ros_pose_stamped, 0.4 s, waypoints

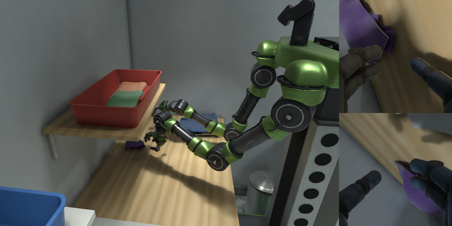R 685 -385 116, 65 -15 -75, -52 64 -57, 35, tips 0 -26 146, 12 26 147, -12 26 147. L 666 -139 74, 57 -45 -68, -53 42 -73, 35, tips 0 27 146, 12 -25 147, -12 -25 147. Base. Camera 399 963 806, 12 -90 -43, -99 -14 0
right_pose: {position: {x: 0.6855, y: -0.3851, z: 0.1162}, orientation: {x: -0.371, y: 0.857, z: -0.210, w: 0.288}}
right_gripper: {position: 0.0346}
right_thumb: {thumb_x: 0.0000, thumb_y: -0.0261, thumb_z: 0.1456}
right_index: {index_x: 0.0115, index_y: 0.0255, index_z: 0.1466}
right_middle: {middle_x: -0.0115, middle_y: 0.0257, middle_z: 0.1467}
left_pose: {position: {x: 0.6663, y: -0.1386, z: 0.0738}, orientation: {x: -0.400, y: 0.825, z: -0.359, w: 0.174}}
left_gripper: {position: 0.0347}
left_thumb: {thumb_x: 0.0000, thumb_y: 0.0267, thumb_z: 0.1456}
left_index: {index_x: 0.0115, index_y: -0.0249, index_z: 0.1468}
left_middle: {middle_x: -0.0115, middle_y: -0.0252, middle_z: 0.1467}
base: {forward: 0.0000, left: 0.0000, turn_left: 0.000}

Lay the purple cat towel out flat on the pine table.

right_pose: {position: {x: 0.6948, y: -0.3848, z: 0.1171}, orientation: {x: -0.165, y: 0.916, z: -0.118, w: 0.347}}
right_thumb: {thumb_x: 0.0000, thumb_y: -0.0263, thumb_z: 0.1457}
right_index: {index_x: 0.0115, index_y: 0.0250, index_z: 0.1471}
right_middle: {middle_x: -0.0115, middle_y: 0.0252, middle_z: 0.1472}
left_pose: {position: {x: 0.6784, y: -0.1479, z: 0.0682}, orientation: {x: -0.402, y: 0.821, z: -0.364, w: 0.180}}
left_thumb: {thumb_x: 0.0000, thumb_y: 0.0266, thumb_z: 0.1460}
left_index: {index_x: 0.0115, index_y: -0.0252, index_z: 0.1469}
left_middle: {middle_x: -0.0115, middle_y: -0.0257, middle_z: 0.1471}
base: {forward: 0.0001, left: -0.0001, turn_left: 0.000}
